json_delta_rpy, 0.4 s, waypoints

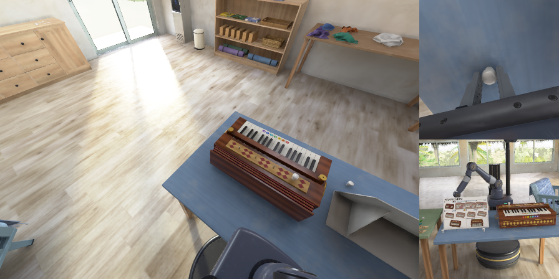R 256 -447 24, 0 0 -100, 100 0 0, 26. Base. Camera 1 198 775, 50 38 -78, 61 -79 0

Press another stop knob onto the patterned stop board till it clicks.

{"arm": {"position": {"x": 0.0, "y": -0.4, "z": 6.1}, "grip": 0.00}, "base": {"forward": -0.1, "left": 0.1, "turn_left": 0.0}}
